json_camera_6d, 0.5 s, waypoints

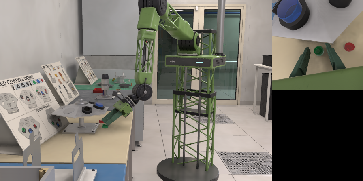R -153 156 1431, -76 62 -21, -38 -15 91, 49. Base. Camera 417, 0 -99 -16
{"arm": {"position": [-0.153, 0.156, 1.431], "rotation": [-0.530, -0.771, -0.353, -0.383, -0.153, 0.911], "gripper": 0.049}, "base": [0.000, 0.000, 0.000]}

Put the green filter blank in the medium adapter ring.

{"arm": {"position": [-0.161, 0.168, 1.430], "rotation": [-0.530, -0.771, -0.352, -0.384, -0.152, 0.911], "gripper": 0.049}, "base": [0.000, 0.000, 0.000]}
